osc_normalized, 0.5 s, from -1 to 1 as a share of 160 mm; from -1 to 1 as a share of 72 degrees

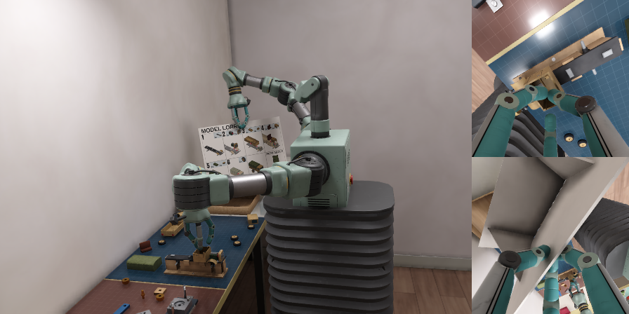R 444 -437 392, -17 20 -97, -63 73 26, 0, tips 0 -8 146, 5 5 146, -5 5 146. L 410 228 104, 0 0 -100, 100 2 0, 22, tips 0 4 147, 11 -6 146, -35 -20 146. Base. Camera -151 1428 704, 31 -92 -23, -95 -30 -8

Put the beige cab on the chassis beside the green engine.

[0.000, 0.000, 0.000, 0.000, 0.000, 0.000, 0.62, 0.000, 0.000, 0.000, 0.000, 0.000, 0.000, 0.000, 0.000, 0.000, -0.034, 0.007, 0.000, 0.000, 0.000, 0.000, 0.93, 0.000, -0.011, -0.011, -0.027, 0.017, -0.011, 0.020, 0.012, -0.006, 0.000, 0.000, 0.000]
